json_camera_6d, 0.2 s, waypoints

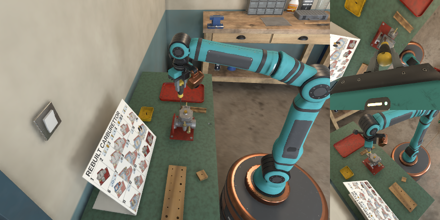R 77 -113 998, 6 65 75, 78 -50 37, 31. Camera 871, -4 -75 -66
{"arm": {"position": [0.077, -0.113, 0.998], "rotation": [-0.624, -0.563, 0.541, 0.779, -0.504, 0.374], "gripper": 0.031}}

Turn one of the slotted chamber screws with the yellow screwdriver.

{"arm": {"position": [0.076, -0.113, 0.998], "rotation": [-0.624, -0.563, 0.542, 0.779, -0.504, 0.374], "gripper": 0.022}}
